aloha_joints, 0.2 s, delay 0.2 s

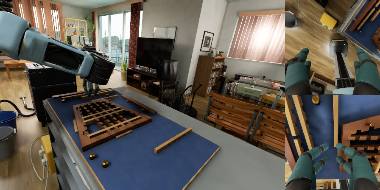R joints 58 43 -63 95 -112 96 -12, 498 -211 74, 0 0 -100, -55 -84 0, 16, tips 19 -16 131, 19 16 131, -19 17 131, -19 -16 131. L joints 119 47 -93 115 -65 98 -20, 385 144 308, 0 0 -100, 0 -100 0, 112, tips 19 66 131, 19 -66 131, -19 -66 131, -19 66 131. Torso joints 747. Base. Camera -172 -666 372, 91 21 -35, 25 -97 8
[2.070, 0.814, -1.617, 2.006, -1.126, 1.712, -0.355, 1.00, 0.019, 0.066, 0.131, 0.019, -0.066, 0.131, -0.019, -0.066, 0.131, -0.019, 0.066, 0.131, 1.021, 0.757, -1.092, 1.654, -1.955, 1.674, -0.210, 0.14, 0.019, -0.016, 0.131, 0.019, 0.016, 0.131, -0.019, 0.017, 0.131, -0.019, -0.016, 0.131, 0.747, 0.000, 0.000, 0.000]

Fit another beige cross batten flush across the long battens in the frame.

[2.071, 0.815, -1.616, 2.008, -1.125, 1.712, -0.354, 1.00, 0.019, 0.066, 0.131, 0.019, -0.066, 0.131, -0.019, -0.066, 0.131, -0.019, 0.066, 0.131, 1.144, 0.663, -1.089, 1.216, -1.956, 1.638, -0.532, 0.15, 0.019, -0.016, 0.131, 0.019, 0.016, 0.131, -0.019, 0.017, 0.131, -0.019, -0.016, 0.131, 0.747, 0.000, 0.000, 0.000]
